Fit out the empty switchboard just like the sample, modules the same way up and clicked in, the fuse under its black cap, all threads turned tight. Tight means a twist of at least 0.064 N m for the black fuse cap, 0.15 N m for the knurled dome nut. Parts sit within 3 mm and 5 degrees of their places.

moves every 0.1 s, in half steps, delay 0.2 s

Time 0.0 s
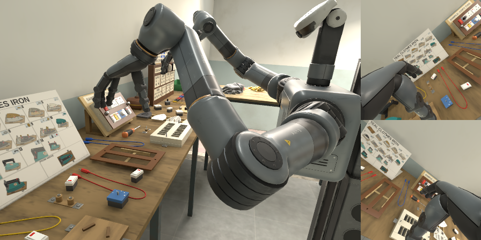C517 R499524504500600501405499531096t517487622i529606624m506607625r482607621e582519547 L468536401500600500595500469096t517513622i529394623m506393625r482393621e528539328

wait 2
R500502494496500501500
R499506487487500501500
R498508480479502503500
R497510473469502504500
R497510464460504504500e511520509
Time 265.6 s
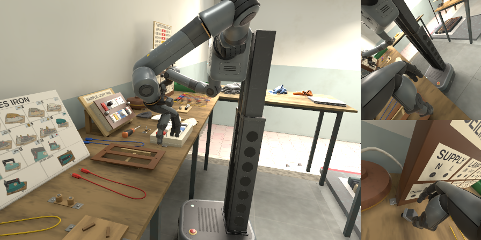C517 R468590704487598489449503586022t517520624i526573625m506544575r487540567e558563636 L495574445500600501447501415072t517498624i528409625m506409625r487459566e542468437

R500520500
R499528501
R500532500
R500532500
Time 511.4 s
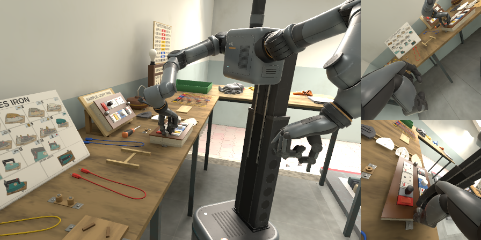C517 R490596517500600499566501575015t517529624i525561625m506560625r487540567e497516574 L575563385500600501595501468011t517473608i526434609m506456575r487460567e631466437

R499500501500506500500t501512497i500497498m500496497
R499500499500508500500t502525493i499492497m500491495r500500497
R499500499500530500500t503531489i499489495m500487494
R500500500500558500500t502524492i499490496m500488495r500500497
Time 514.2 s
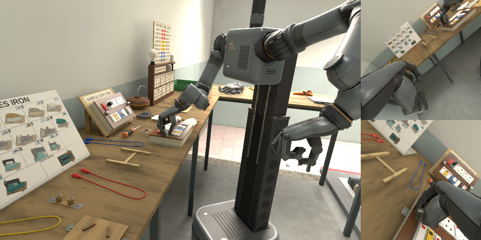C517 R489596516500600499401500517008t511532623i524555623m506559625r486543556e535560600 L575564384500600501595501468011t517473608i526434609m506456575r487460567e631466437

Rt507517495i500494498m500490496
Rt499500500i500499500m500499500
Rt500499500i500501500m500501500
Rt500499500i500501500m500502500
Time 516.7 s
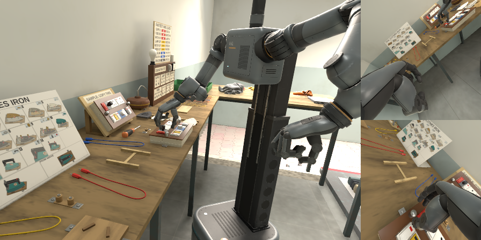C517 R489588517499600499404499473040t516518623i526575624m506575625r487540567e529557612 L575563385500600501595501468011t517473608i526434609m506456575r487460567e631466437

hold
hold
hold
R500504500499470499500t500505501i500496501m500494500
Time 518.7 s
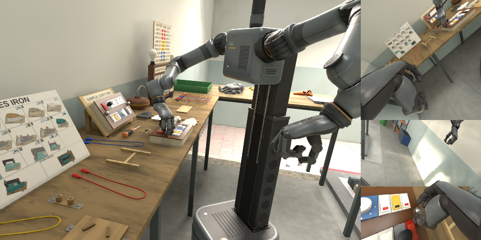C517 R489595516499600499550499414026t517525624i525568625m506569624r487540567e499526619 L575563385500600501595501468011t517473608i526434609m506456575r487460567e631466437

R500500500499504501500t500506500i499495500m500495500
R501500501499508501500
R501500501500508503500t500506500i499494500
R501500501501506501500t500501500i499494500m500495500
R500500500500506500500i499494500m500495500
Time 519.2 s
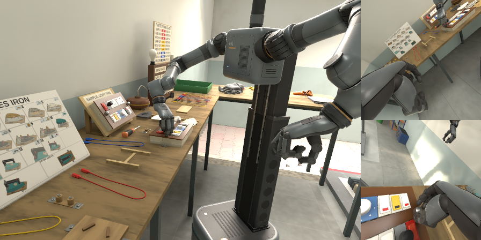C517 R489595516499600498547499412018t517529624i525564625m506564624r487540567e499526620 L575564385500600501595501468011t517473608i526434609m506456575r487460567e631466437

R500500500500508500500i500498500m500495500
R500500500500508500500i500500499m500495500
R499500501500506500500m500497500
R499500501500506500500t502514497i499491498m500496498r500501499
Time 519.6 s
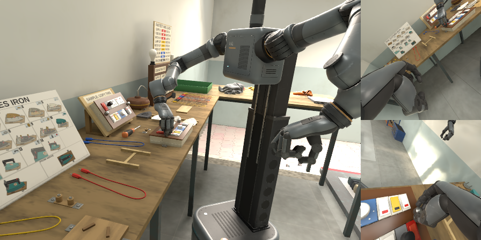C517 R489595516498600499542500409015t516529624i525561625m506560625r487540567e500526621 L575564385500600501595501468011t517473608i526434609m506456575r487460567e631466437

R499500501500512500500t503523492i499486496m500492495r500500497
R499500501500536500500t503525491i499485495m500491494
R500500500499560501500i499485494m500490495r500500497
R500500500499580501500r500500497e555558533
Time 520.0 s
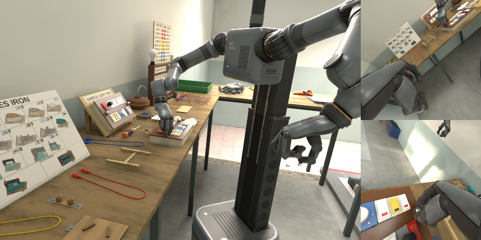C517 R489595516498600499533500406011t516532624i525560625m506558624r487540565e501527622 L575564385500600501595501468011t517473608i526434609m506456575r487460567e631466437

R499500499497594500500t506526490i499484494m500488495r500500497
R497500497497600500500t509529488i499483493m500486493r500500497
R496500498499604501500t512531487i499483493m500484492r500500497
R496504501500606500500i499485494m500486493
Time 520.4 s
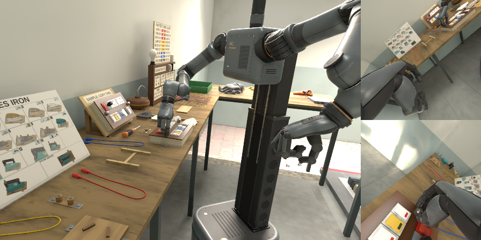C517 R490595516499600498472498404009t511533623i524558624m506559624r487540561e511538628 L575563385500600501595501468011t517473608i526434609m506456575r487460567e631466437

R500512500501604499500t506520492i499489496m500492496r500501498
R500512500501604499500
R501512501501604499500t508521491i499489496m500491495r500501499
R501512501503594500500t510522490i499489495r500501499e545526410
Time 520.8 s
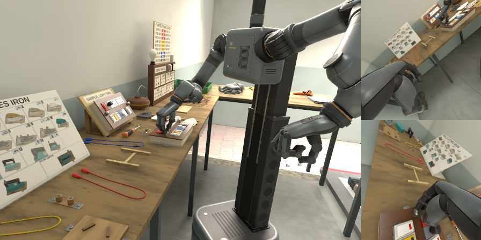C517 R488594517498600498412497453000t510540621i524553623m506554623r487541559e530555619 L575563385500600501595501468011t517473608i526434609m506456575r487460567e631466437

R504512499501578499500e530514421
R504510499501546499500
R506510497503516497500t512521490r500501499
hold
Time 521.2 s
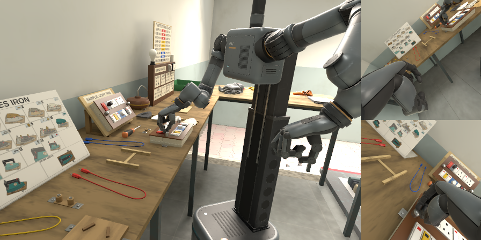C517 R488594517497600497401498515000t507542620i524551622m506553622r487542558e540562601 L575563385500600501595501468011t517473608i526434609m506456575r487460567e631466437

hold
Rt511518493i499492497m500493496
Rt509507498i500501499m500500499r500499503
Rt506493502i501512501m500510501r500500506
Rt505485503i501515502m500513502r500498509
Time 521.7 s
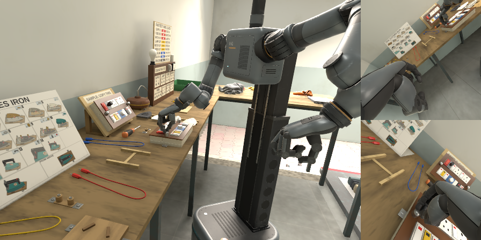C517 R488594517497600498402498518000t506542620i524551622m506553622r486543557e541562599 L575563385500600501595501468011t517473608i526434609m506456575r487460567e631466437

Rt505483504i501516503m500511502r500498507
Rt506481504r500499504
Rt509485503i500503501r500500502
Rt507495501r500500501
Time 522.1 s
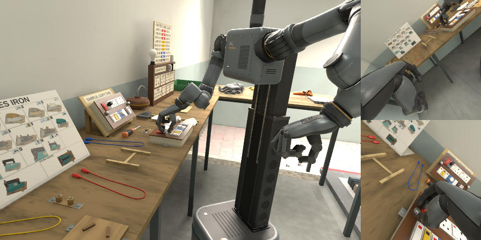C517 R489595517498600498402498518019t511530622i525566624m506566624r487540566e541562599 L575563385500600501595501468011t517473608i526434609m506456575r487460567e631466437

Rt503502500i500499500
Rt500505500
R500500503500498500500 L499500501
R499498501500494500500
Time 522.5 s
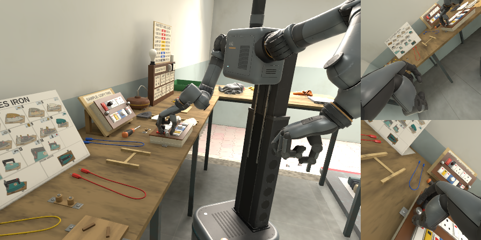C517 R489595517498600499402499518027t518523624i525568625m506567624r487540567e541562599 L575563385500600501595501468011t517473608i526434609m506456575r487460567e631466437

R500498500500490500500
R500494500500488500500
R500494500500476500500
R500498500500452500500 L501498501
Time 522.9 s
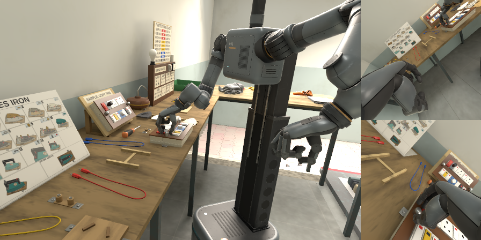C517 R489595517498600499401498512024t517526624i525567625m506567624r487540567e540562600 L575564385500600501595501468011t517473608i526434609m506456575r487460567e631466437

R500500500500426500500e466482572
R500498500500408500500
R500498500500398500500e441454587
R501498501500394500500 L500500500
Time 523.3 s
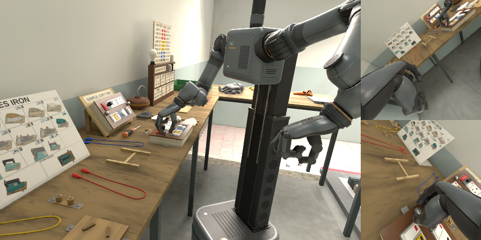C517 R489594517498600499405498469024t517526624i525567625m506567624r487540567e536560610 L575563385500600501595501468011t517473608i526434609m506456575r487460567e631466437

R501498501500392500500
R500498500499392499500
R499500499499400499500
R497504500499414499500
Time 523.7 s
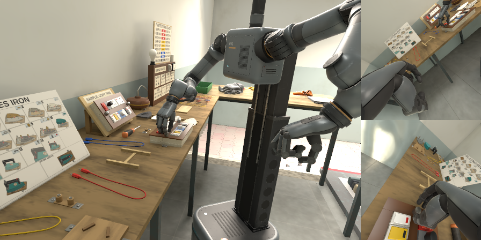C517 R489594517497600500457498410024t517526624i525567625m506567624r487540567e521548626 L575563385500600501595501468011t517473608i526434609m506456575r487460567e631466437

R499504501500438497500
R499504501500470497500
R500504500
hold
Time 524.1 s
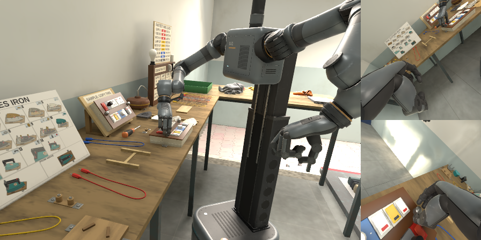C517 R489595516498600499511499401024t517526624i525567625m506567624r487540567e506532627 L575564385500600501595501468011t517473608i526434609m506456575r487460567e631466437

hold
hold
Rt500502500i500497500m500498500
Rt500505500i499494500m500495500
hold
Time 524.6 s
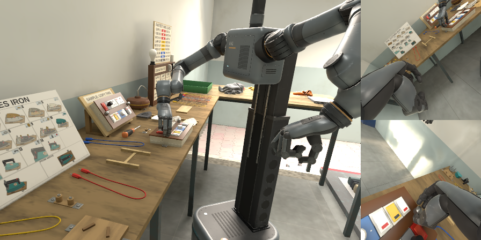C517 R489595516498600499512499401024t517526624i525567625m506567624r487540567e505531626 L575563385500600501595501468011t517473608i526434609m506456575r487460567e631466437

Rt499505500i499494500m500495500
Rt499500500i499494500m500495500
Ri500499499m500495500
Rm500495500
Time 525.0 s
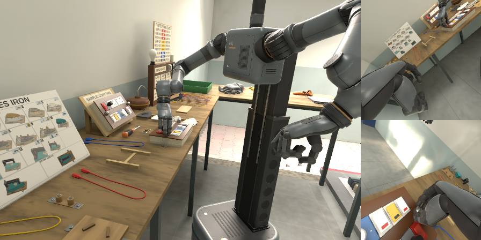C517 R489595516498600499512499401015t517530624i525562625m506561624r487540567e505531626 L575563385500600501595501468011t517473608i526434609m506456575r487460567e631466437

Rt501507498i500494498m500499499
Rt502519494i499488497m500495497r500500498
Rt503526491i499484496m500491495r500500497
hold
